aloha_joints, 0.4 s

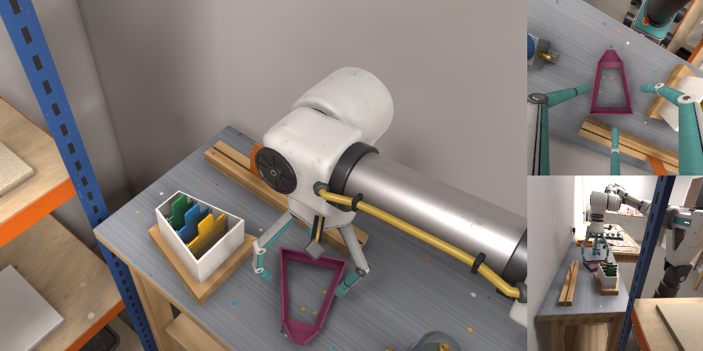R joints 115 42 -107 128 100 -79 0, 481 -105 912, 0 1 -100, 12 99 1, 106, tips 0 -59 199, 51 29 199, -51 30 199. Torso joints 285. Camera 154 -227 1503, 55 35 -76, 58 -82 4
[2.011, 0.738, -1.859, 2.241, 1.742, -1.372, 0.001, 0.60, 0.000, -0.059, 0.199, 0.051, 0.029, 0.199, -0.051, 0.030, 0.199, 0.285]

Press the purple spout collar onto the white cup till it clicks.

[1.977, 0.754, -1.886, 2.248, 1.686, -1.356, -0.002, 0.61, 0.000, -0.060, 0.199, 0.052, 0.030, 0.199, -0.052, 0.030, 0.199, 0.285]
